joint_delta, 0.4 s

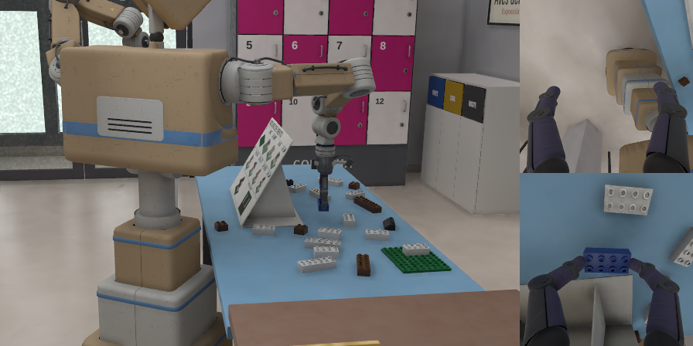R joints 97 48 -120 97 -63 0 -61, 382 -364 63, 0 0 -100, -94 -33 0, 56, tips 0 -36 145, 0 37 146. L joints 146 32 -125 129 -60 33 -88, 306 238 296, 0 0 -100, 0 -100 0, 126, tips 0 75 146, 0 -74 147. Torso joints 482. Base. Camera -1458 -864 629, 90 35 -24, 36 -93 1

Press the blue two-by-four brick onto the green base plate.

R501570516385476548585485t500534487i500448476 L500500500500500500500500 B500500500
